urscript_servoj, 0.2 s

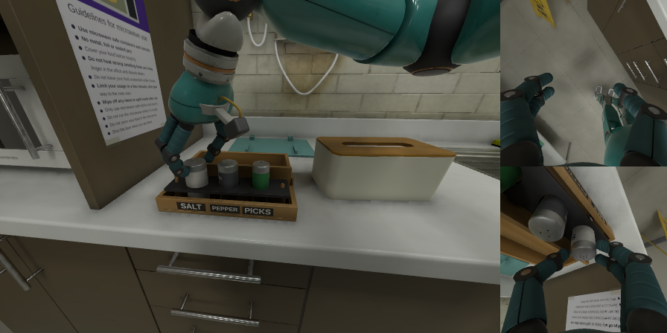R joints 71 56 -57 121 59 -85 -26, 474 -130 960, 43 9 -90, -23 97 -1, 38, tips 0 -30 146, 12 26 147, -12 25 147. L joints 59 126 -34 135 -67 75 -42, 301 379 1113, 26 7 -96, 18 -98 -2, 90, tips 0 54 145, 12 -53 146, -12 -53 147. Torso joints 484. Base. Head -34 24. Camera 185 -52 1074, 76 -51 -41, -56 -83 0
servoj([1.2402, 0.9754, -1.0008, 2.1111, 1.0365, -1.4911, -0.4557]) # right
rq_move(178) # right
set_thumb([0.000, -0.030, 0.146]) # right
set_index([0.012, 0.026, 0.147]) # right
set_middle([-0.012, 0.025, 0.147]) # right
servoj([1.0285, 2.1921, -0.5887, 2.3600, -1.1716, 1.3105, -0.7312]) # left
rq_move(73) # left
set_thumb([0.000, 0.054, 0.145]) # left
set_index([0.012, -0.053, 0.146]) # left
set_middle([-0.012, -0.053, 0.147]) # left
set_torso([0.484])
set_base([0.000, 0.000, 0.0000])
set_head([-0.5934, 0.4188])

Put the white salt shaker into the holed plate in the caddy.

servoj([1.2645, 1.0182, -0.9674, 2.1270, 1.1107, -1.4922, -0.5248]) # right
rq_move(126) # right
set_thumb([0.000, -0.045, 0.146]) # right
set_index([0.012, 0.042, 0.147]) # right
set_middle([-0.012, 0.042, 0.147]) # right
servoj([1.0285, 2.1917, -0.5878, 2.3606, -1.1717, 1.3112, -0.7301]) # left
set_thumb([0.000, 0.055, 0.145]) # left
set_middle([-0.012, -0.053, 0.146]) # left
